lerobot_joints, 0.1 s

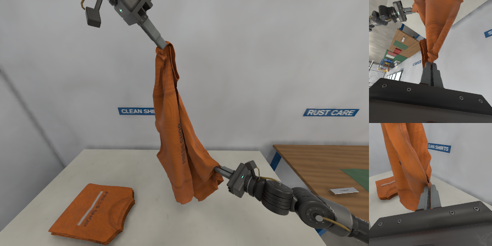R joints 42 54 -62 130 -7 -29 -130, 526 -129 408, 69 69 -24, 73 -65 24, 4. L joints 147 19 -104 67 -65 47 103, 566 85 865, 39 -55 -74, 84 53 4, 3. Torso joints 933. Base. Head 2 30. Camera 141 3 854, 86 3 -50, 3 -100 0
{"right_j1.pos": 42.1, "right_j2.pos": 54.0, "right_j3.pos": -62.4, "right_j4.pos": 130.1, "right_j5.pos": -7.4, "right_j6.pos": -29.4, "right_j7.pos": -129.5, "right_grip.pos": 4, "left_j1.pos": 147.1, "left_j2.pos": 18.9, "left_j3.pos": -103.7, "left_j4.pos": 66.8, "left_j5.pos": -64.8, "left_j6.pos": 47.4, "left_j7.pos": 103.4, "left_grip.pos": 3, "t1.pos": 933.2, "forward.pos": 0.0, "left.pos": 0.0, "turn_left.pos": 0.0, "pan.pos": 2.0, "tilt.pos": 30.1}

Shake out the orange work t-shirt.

{"right_j1.pos": 47.9, "right_j2.pos": 58.7, "right_j3.pos": -61.5, "right_j4.pos": 129.9, "right_j5.pos": -14.6, "right_j6.pos": -27.1, "right_j7.pos": -124.8, "right_grip.pos": 5, "left_j1.pos": 146.9, "left_j2.pos": 18.2, "left_j3.pos": -104.7, "left_j4.pos": 66.4, "left_j5.pos": -63.2, "left_j6.pos": 44.8, "left_j7.pos": 101.1, "left_grip.pos": 3, "t1.pos": 933.2, "forward.pos": 0.0, "left.pos": 0.0, "turn_left.pos": 0.0, "pan.pos": 2.0, "tilt.pos": 30.2}
